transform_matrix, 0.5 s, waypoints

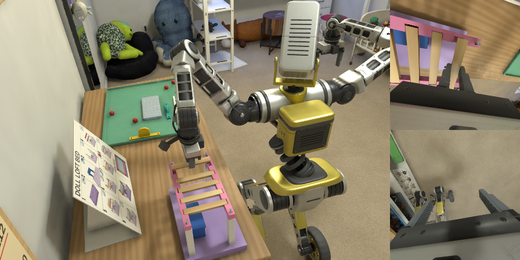R 320 -338 220, 0 0 -100, 0 -100 0, 110. L -120 450 204, 18 0 -98, 98 0 18, 19. Base. Camera -886 568 913, 79 -15 -60, -24 -97 -8
right matrix: 1.000 -0.001 0.000 0.320 -0.001 -1.000 0.000 -0.338 0.000 0.000 -1.000 0.220; gripper: 0.110
left matrix: 0.000 0.984 0.180 -0.120 1.000 0.001 -0.002 0.450 -0.003 0.180 -0.984 0.204; gripper: 0.019
base: 0.000 0.000 0.000

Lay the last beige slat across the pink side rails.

left matrix: 0.000 0.984 0.176 -0.122 1.000 0.000 -0.002 0.450 -0.002 0.176 -0.984 0.201; gripper: 0.000
